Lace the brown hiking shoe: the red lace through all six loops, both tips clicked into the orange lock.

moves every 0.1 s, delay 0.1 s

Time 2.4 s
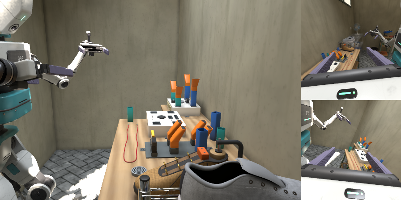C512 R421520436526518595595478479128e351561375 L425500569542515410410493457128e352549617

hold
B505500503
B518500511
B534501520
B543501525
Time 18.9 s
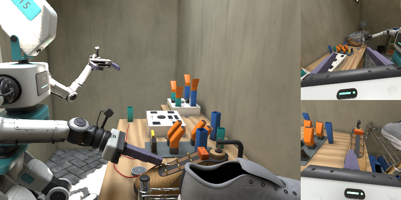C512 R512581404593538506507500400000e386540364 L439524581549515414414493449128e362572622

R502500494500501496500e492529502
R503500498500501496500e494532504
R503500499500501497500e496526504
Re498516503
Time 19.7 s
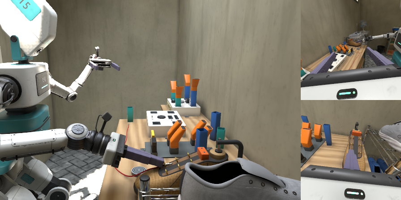C512 R513581403594533505505500400010e383553365 L439524581549515414414493449128e362572622

hold
hold
R501499501500499502505
R502495500500500509500e510476497
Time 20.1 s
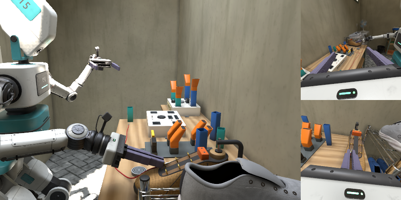C512 R514581403593536505506500400008e384552365 L439524581549515414414493449128e362572622

R502492498500501515508e515478499
R503492497499501516500
R505496499500500515503
R507497501500499515500
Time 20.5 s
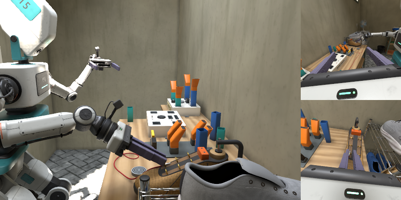C512 R515578402584554504504500400019e392550367 L439524581549515414414493449128e362573622

R507497502500499514500
R506500502500500512500
R505503500499500510500
R505504499499500509500
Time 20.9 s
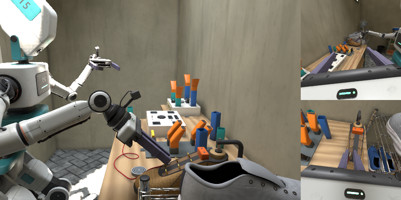C512 R518578403572570504505500400019e404556374 L439524581549515414414493449128e362572622

R504503500500500507500
R502502501500500504500
R501501500
hold
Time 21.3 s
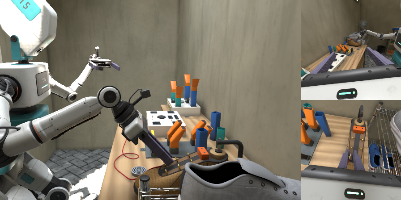C512 R519579403566575504506500400019e408557377 L439524581549515414414493449128e362572622

hold
hold
hold
hold
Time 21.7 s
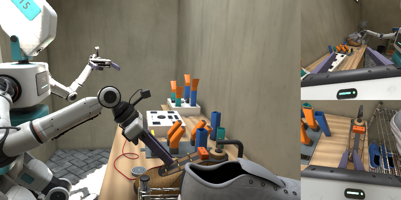C512 R519579403567574504506500400019e408557377 L439524581549515414414493449128e362572622

hold
hold
hold
R501503499500500505495
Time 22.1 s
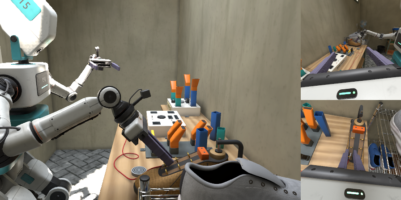C512 R519579403566575504505500400019e408557377 L439524581549515414414493449128e362572622

R501505499500500509500
R501504501500500507500
R500502501
hold
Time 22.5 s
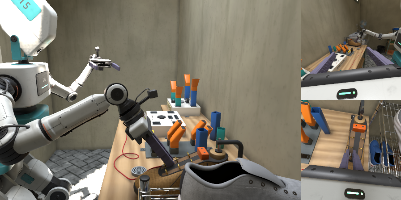C512 R519581403559580503505500400014e413556380 L439524581549515414414493449128e362572622

hold
hold
R500500500500500500486
hold
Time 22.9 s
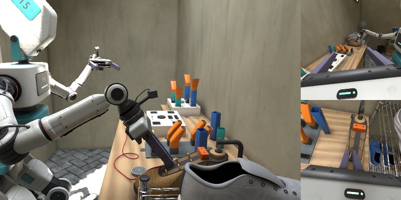C512 R519581403560580503505500400005e413556380 L439524581549515414414493449128e362572622

hold
hold
R502499499500501496500
R503497499501504489500
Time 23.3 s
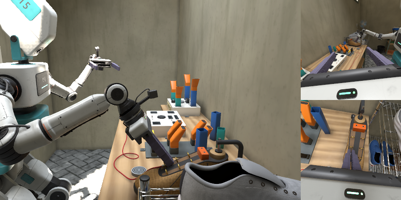C512 R520581403561579503505500400005e412557380 L439524581549515414414493449128e362572622

R504495499502505485500
R504494499502505484500
R504493498502507487500
R505490495504511491500
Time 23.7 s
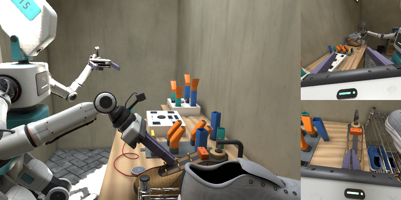C512 R521578402578562498494504400005e403558374 L439524581549515414414493449128e362573622

R507489491505513495500
R505495492505512499500
R504496492504510500500
R505497493503509500500
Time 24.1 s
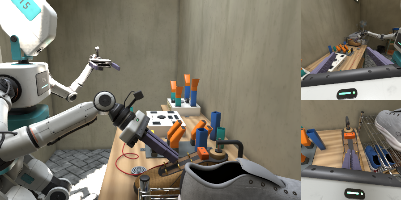C512 R524575398578561489477512403005e406560377 L439524581549515414414493449128e362572622

R505497492504510500500
R505496491505513500500
R504495493505512500500
R503497496503507500500
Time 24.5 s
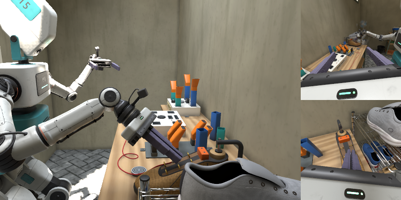C512 R526573395576563481461519410005e411562381 L439524581549515414414493449128e362572622

R501500498501502500510
R500501499500500500505
hold
hold
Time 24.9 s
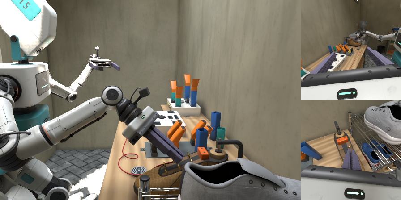C512 R526573395575563480461519410005e412562381 L439524581549515414414493449128e362572622

hold
hold
R497501501499502498505
R493501504498505494500
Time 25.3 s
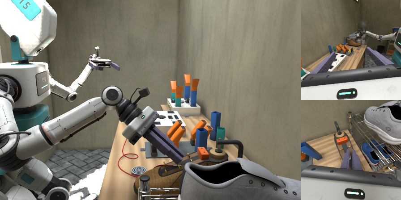C512 R525574395576560478459519411010e411562381 L439524581549515414414493449128e362572622

R488504507496503491512
R485508510494498490500
R487508509494495492500
R494504506
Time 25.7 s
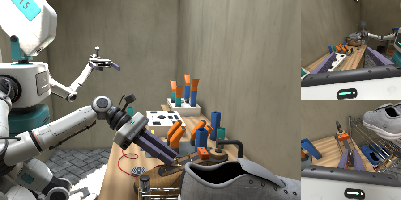C512 R520576398584549476463518409022e402564376 L439524581549515414414493449128e362572622

R499501502
hold
hold
R500501499502505500496
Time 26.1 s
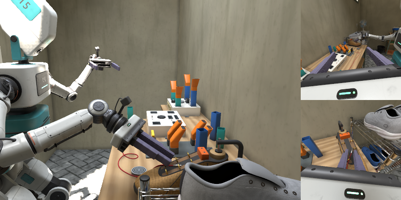C512 R519576399584548476464517408022e402564376 L439524581549515414414493449128e362572622

R501501499504510500491
R501501499505512500500
R501501498505512500489e515503511
R502505499
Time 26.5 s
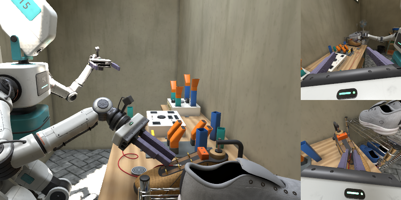C512 R520577398579551466449524417011e408567381 L439524581549515414414493449128e362572622

R503507500501502500500e503497501
R502507500e501496499
Re501497499
hold
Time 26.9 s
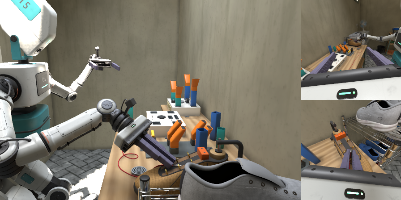C512 R521579398579551465448524418011e408566381 L439524581549515414414493449128e362572622

R501501500
R501501500500500500489
hold
hold
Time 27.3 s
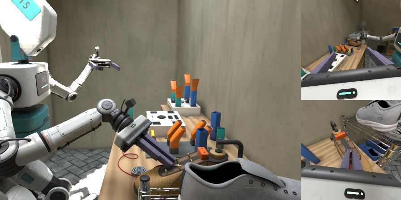C512 R521579398579551465447524418011e408566381 L439524581549515414414493449128e362572622

hold
hold
hold
R499498501499496501500
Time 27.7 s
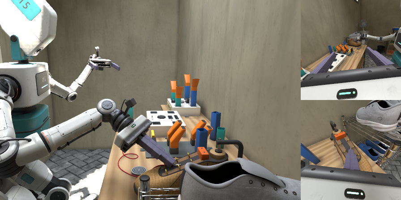C512 R521579398578551464447524418000e408566381 L439524581549515414414493449128e362572622

R495493501498490503500
R493489498497486504500
R494490495496485504500
R495493494496486504500
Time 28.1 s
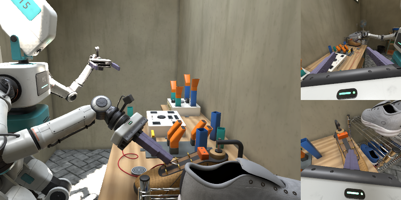C512 R518576398581553477462518409000e402559374 L439524581549515414414493449128e362572622

R496495494496486505500
R496497495496486505500
R496499495496487505500
R495500495496487505500
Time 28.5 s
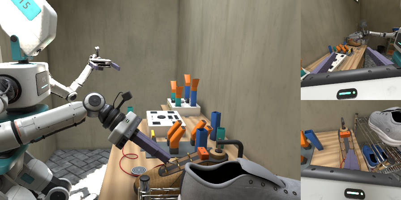C512 R517574395581558490481509402000e397551369 L439524581549515414414493449128e362572622

R496500494496487505500
R496500495496487505500
R497502496496487506500
R498502497496490505500
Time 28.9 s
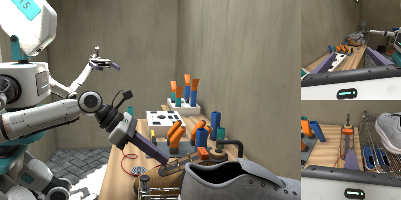C512 R515574393577564502501502400000e394546367 L439524581549515414414493449128e362572622

R499502499
hold
R500501499500500500500
hold
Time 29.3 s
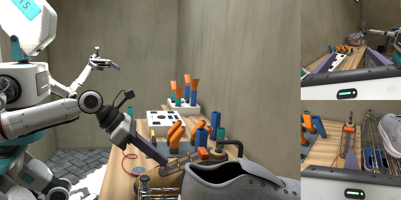C512 R515575393575566504505500400000e394546367 L439524581549515414414493449128e362572622

hold
hold
hold
hold
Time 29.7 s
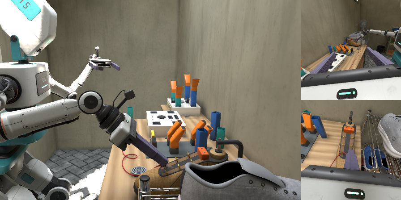C512 R515575392575566504505500400000e394546367 L439524581549515414414493449128e362572622

hold
hold
hold
hold
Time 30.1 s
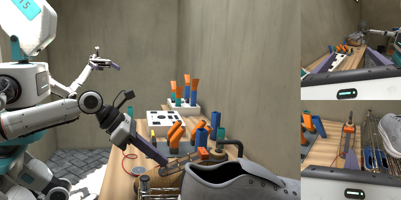C512 R515575392575566504505500400000e394546367 L439524581549515414414493449128e362572622

hold
hold
hold
hold
